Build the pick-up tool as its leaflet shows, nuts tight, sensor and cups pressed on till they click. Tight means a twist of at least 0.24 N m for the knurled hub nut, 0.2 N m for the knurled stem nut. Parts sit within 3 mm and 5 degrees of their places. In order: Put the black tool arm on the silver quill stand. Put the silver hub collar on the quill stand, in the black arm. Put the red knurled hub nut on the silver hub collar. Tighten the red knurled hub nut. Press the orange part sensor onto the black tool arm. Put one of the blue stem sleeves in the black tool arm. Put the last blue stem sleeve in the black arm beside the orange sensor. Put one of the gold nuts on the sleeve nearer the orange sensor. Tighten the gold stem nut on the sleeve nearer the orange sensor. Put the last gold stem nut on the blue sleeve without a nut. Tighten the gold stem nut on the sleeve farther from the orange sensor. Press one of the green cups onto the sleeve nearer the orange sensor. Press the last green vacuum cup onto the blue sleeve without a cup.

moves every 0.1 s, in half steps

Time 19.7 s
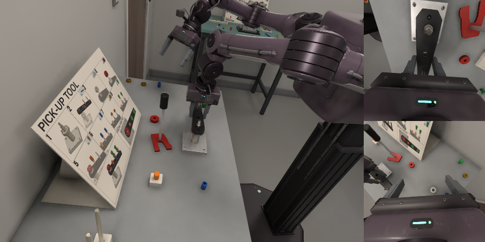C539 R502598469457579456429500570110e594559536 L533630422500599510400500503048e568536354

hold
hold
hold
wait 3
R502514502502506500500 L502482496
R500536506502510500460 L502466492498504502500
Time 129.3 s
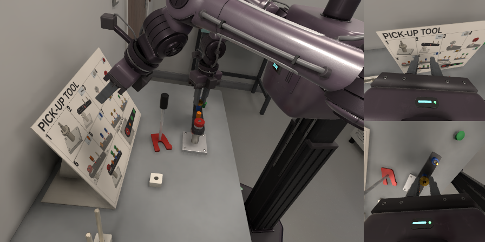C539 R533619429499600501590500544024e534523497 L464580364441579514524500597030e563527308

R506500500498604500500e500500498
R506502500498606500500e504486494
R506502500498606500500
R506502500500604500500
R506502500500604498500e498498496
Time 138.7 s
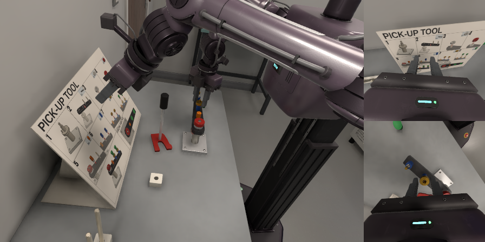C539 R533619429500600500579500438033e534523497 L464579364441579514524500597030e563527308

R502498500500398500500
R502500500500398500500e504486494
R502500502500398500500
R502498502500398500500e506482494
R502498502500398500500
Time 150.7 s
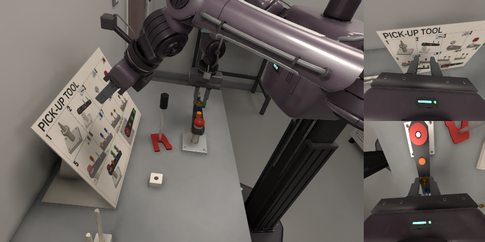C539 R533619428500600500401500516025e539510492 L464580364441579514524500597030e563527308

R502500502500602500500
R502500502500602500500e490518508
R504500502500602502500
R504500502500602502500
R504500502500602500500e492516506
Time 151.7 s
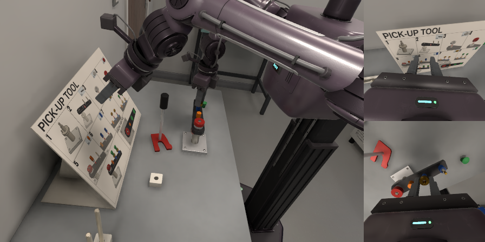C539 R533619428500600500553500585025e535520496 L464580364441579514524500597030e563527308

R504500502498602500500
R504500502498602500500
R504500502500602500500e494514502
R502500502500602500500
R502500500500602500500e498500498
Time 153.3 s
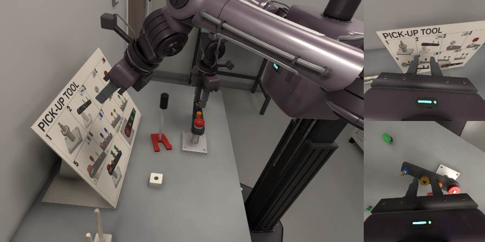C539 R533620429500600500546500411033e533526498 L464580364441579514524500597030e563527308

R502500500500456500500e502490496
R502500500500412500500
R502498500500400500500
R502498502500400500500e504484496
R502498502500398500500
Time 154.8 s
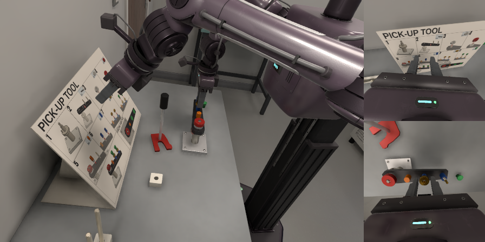C539 R533620428500600500490500600033e537514493 L464580364441579514524500597030e563527308

R502498502500400500500
R504500502500398500500
R502500502500398500500e508482488
R502498500500400500500
R502498500500406500467
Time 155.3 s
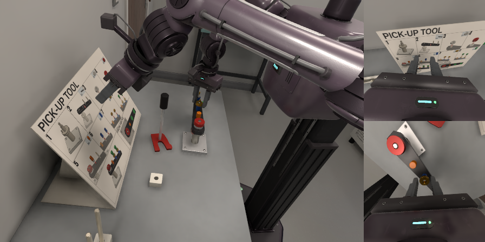C539 R533620428500600501413499549033e540508490 L464580364441579514524500597030e563527308

R502498502500434500500
R502498502498466500500e504492496
R502500502498488500500
R502500502500498500500
hold
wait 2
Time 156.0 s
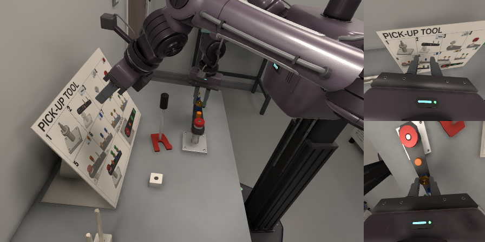C539 R533620428500600500404500526025e541506490 L464580364441579514524500597030e563527308

hold
R502500502500546500500
R502500502500592500500
R502500502500606500500e488522510
R502500502500606500500
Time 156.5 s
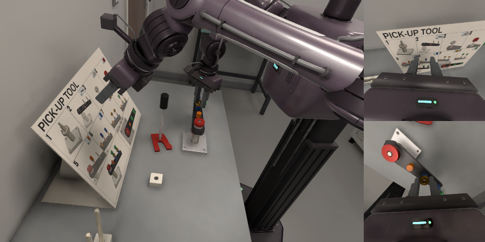C539 R533620428500600500439500579025e539510491 L464580364441579514524500597030e563527308

R502500502500608500500e490520508
R502500502500608500500
R502500502500606500500
R502500502500606500500e490518506
R502500502500608502500
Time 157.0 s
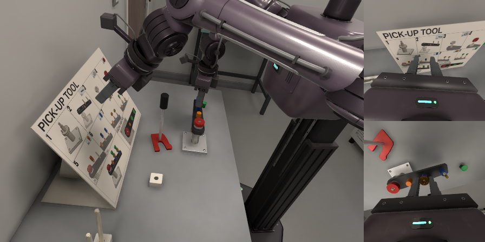C539 R533620428500600500537500593025e537515494 L464579364441579514524500597030e563527308

R502500502500608502500
R502500502498608500500e494518508
R502500502498608500500
R502500502500608500500
R502500502500610500500e494516502
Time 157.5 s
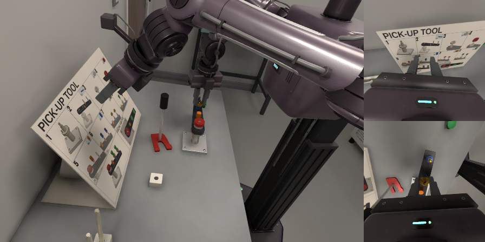C539 R533620428500600500598500518025e535520496 L464580364441579514524500597030e563527308

R504500502500612500500
R502500500500610500500
R502500500500610500500
R502500502500604500500e494516502
R502500502500572500500
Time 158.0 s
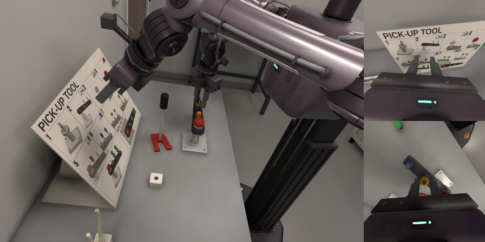C539 R533620429500600500569500428025e534525497 L464579364441579514524500597030e563527308

R502500500500536500500
hold
hold
hold
R502500502498502500515
hold
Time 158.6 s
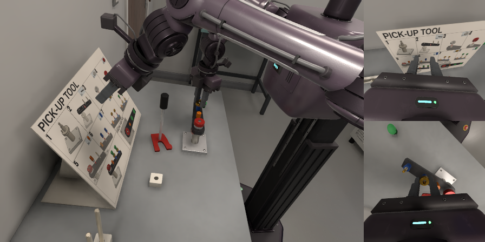C539 R533620428500600500562500422024e533525498 L464580364441579514524500597030e563527308

hold
hold
hold
hold
hold
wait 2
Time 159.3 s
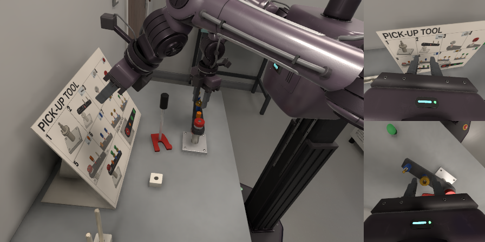C539 R533620429500600500562500421039e533525498 L464580364441579514524500597030e563527308

R502498500
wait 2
R502480502500496502500
R496462504500488502500e516464504
R474462510500476500500e524454506
R450472519500464498503e520470510
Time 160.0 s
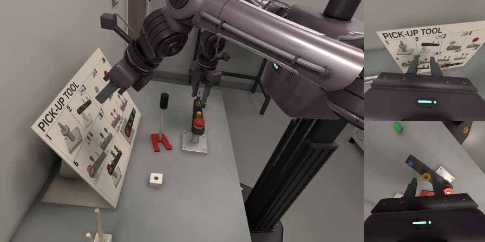C539 R530614430499600500569500428039e537519499 L464580364441579514524500597030e563527308

R428486529500460498500e512488514
R413500539500460500500
R409508545502462500500
R411514549502466500500
R415516551502468502500
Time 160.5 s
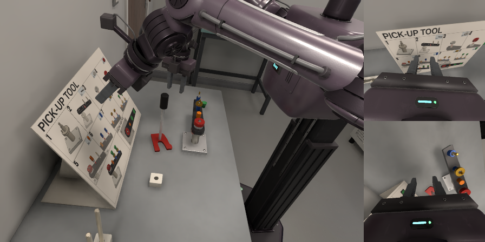C539 R507614440501600500590499457042e538519502 L464580364441579514524500597030e563527308

R417518553502468502500e492506492
R419520555502468502500
R419522559500468502500e486524494
R423522563500468502500e484532496
R427524567500468502500e482536494
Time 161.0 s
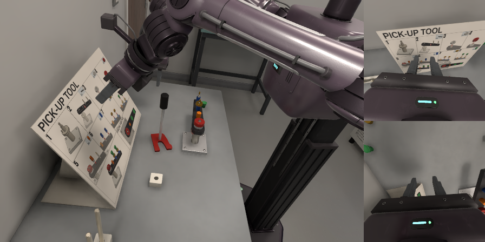C539 R483620456500600501599500486042e536523502 L464580364441579514524500597030e563527308

R429522569500466502500e482534490
R433522571500464502500e482536488
R439522575500462502500e482540488
R443522579500460502500e482542486
R449522583500458502500e482544484
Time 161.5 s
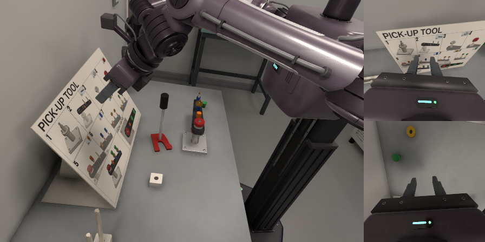C539 R464627476500600500598500521042e532533500 L464580364441579514524500597030e563527308

R455522587500456502500e482546480
R465524589500454500500e482548476
R473526586500452500500e480552472
R485528570500456502500e488548476
R497532554500462502500e490548480
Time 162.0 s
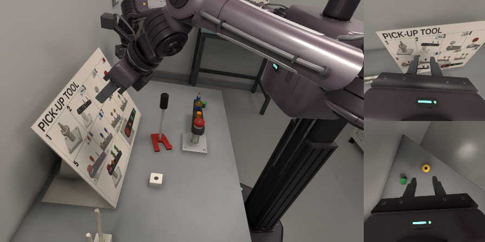C539 R455635500500600500580500560042e529545497 L464580365441579514524500597030e563527308

R502530530500474500500e492538476
R504528510500488500500e492528478
R504514500e494520484
Re496510488
hold
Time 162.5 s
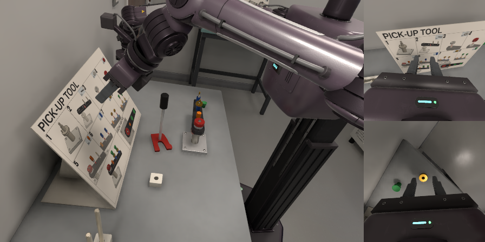C539 R454640504500600499572500570042e528550495 L464579364441579514524500597030e563527308

R508498498
hold
hold
hold
hold
R508498498
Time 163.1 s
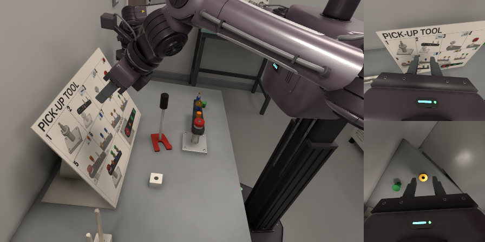C539 R454640503500600499572500570042e528549495 L464580365441579514524500597030e563527308

R510496498
R510496498
hold
hold
R506500498
R504510496
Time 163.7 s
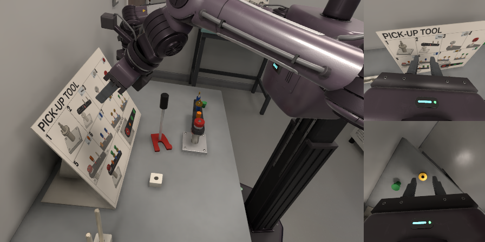C539 R455640503500600499572501570042e528549496 L464580365441579514524500597030e563527308

R502520496
R502524496
R502522498
R504516498
R506510498502500502500
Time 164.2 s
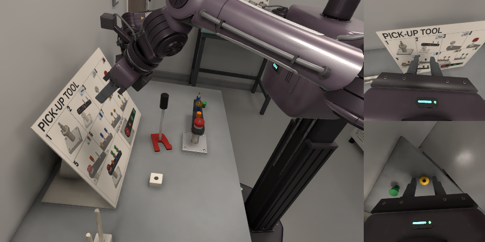C539 R454646503500600499572500569042e527554492 L464580365441579514524500597030e563527308

hold
R508500500500500500500
hold
R506498498500500500460
R506496498500500500460
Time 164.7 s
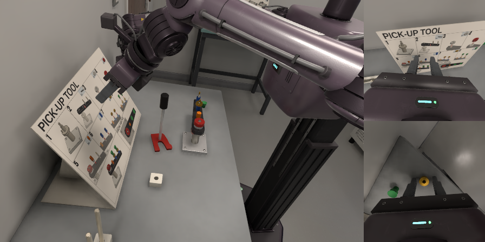C539 R454647503500600500572500570042e527554492 L464580365441579514524500597030e563527308

R506498498500500500460
hold
hold
R508496500500500500472
hold
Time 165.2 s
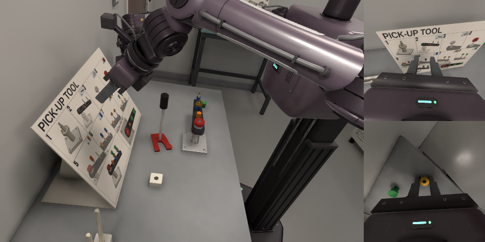C539 R454647502500600500572500570025e527555492 L464580365441579514524500597030e563527308

hold
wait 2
R508486498500498502500
R508474498500494502500
R512470496500478500500e498490502
R518474488500460498500
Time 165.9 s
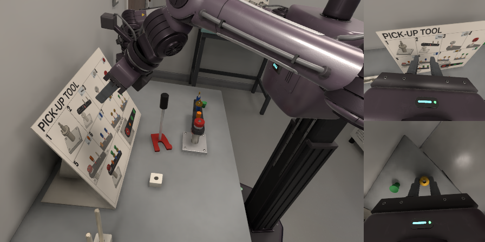C539 R454643502499600500566500575025e528551495 L464580365441579514524500597030e563527308

R532478474498442496500
R543478461498430494500e508472526
R553480451498426494500
R561482445498426492500
R567482441500424492500
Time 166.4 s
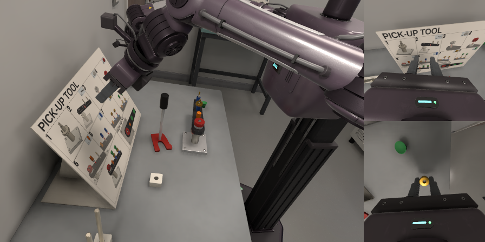C539 R465638491505600500507500600025e532541504 L464579365441579514524500597030e563527308

R569482439502424492500
R573480437502424492500
R575476439502426492500
R575472439502426494500
R577470439502424496500e508458490
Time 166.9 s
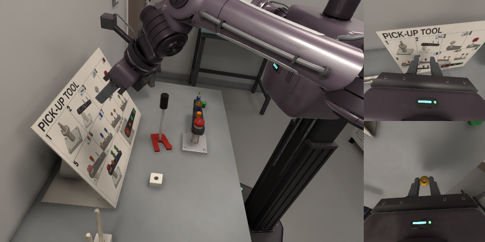C539 R485632474508599507438500578025e536531507 L464580364441579514524500597030e563527308

R577468441502424498500
R577464443502426498500
R577458443500426498500
R575456447496426500500
R573452449494424500500
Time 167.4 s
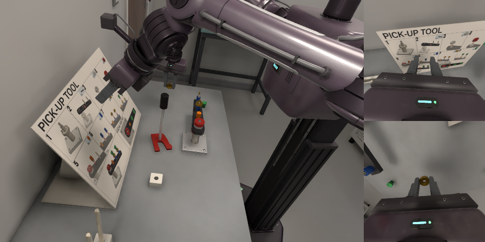C539 R506622458501599512401499516025e540520507 L464580364441579514524500597030e563527308

R573450453494424498500
R571450457492426496500e524464504
R567454461490426496500
R562460467492426496500
R554470475492430494500
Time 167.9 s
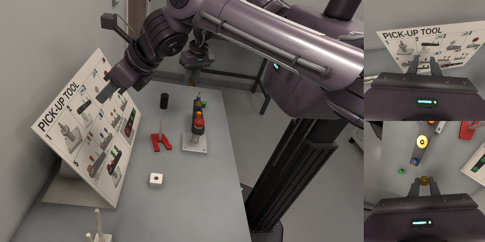C539 R525610447497600504416499446025e548511510 L464580364441579514524500597030e563527308

R538490483494440494500
R524508492496450496500
R514522496498468496500
R506524498500486498500
R502514500500494500500
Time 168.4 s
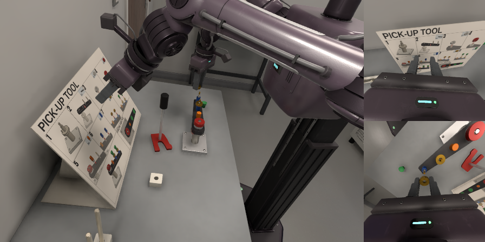C539 R531612444500600500443500418025e547512511 L464580364441579514524500597030e563527308

hold
hold
hold
hold
hold
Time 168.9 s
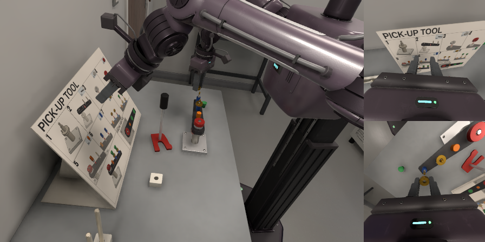C539 R531612444500600500444500417025e547513511 L464579364441579514524500597030e563527308

R500500500e500494492
R498500502
R498500502
hold
hold
hold
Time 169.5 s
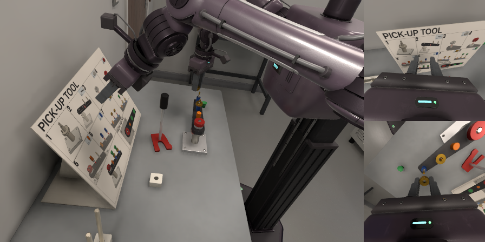C539 R530613445500600500444500417025e548512510 L464580364441579514524500597030e563527308

R506498498
R510498496
R512498494
R512500494
R512500494
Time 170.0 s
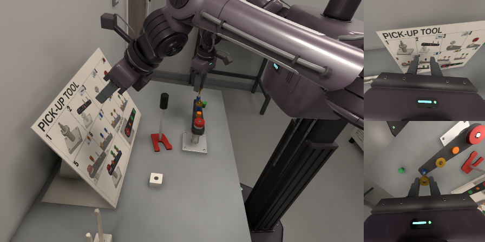C539 R532613443500600500444500417025e547512509 L464580364441579514524500597030e563527308

R510500494
R510500496
R508500496
R506500498
R504500498
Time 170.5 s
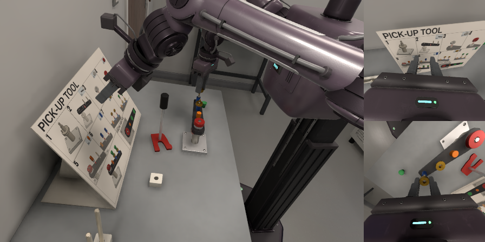C539 R533613442500600500444500417025e547512508 L464580364441579514524500597030e563527308

R504504500
R502508500
R502508500
R502508500
R502510502
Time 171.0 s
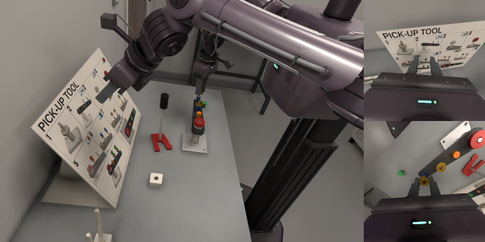C539 R534616442500600500444500417025e545512508 L464580364441579514524500597030e563527308

R502510502
R502508500
R502508500
R502508502
R502508502
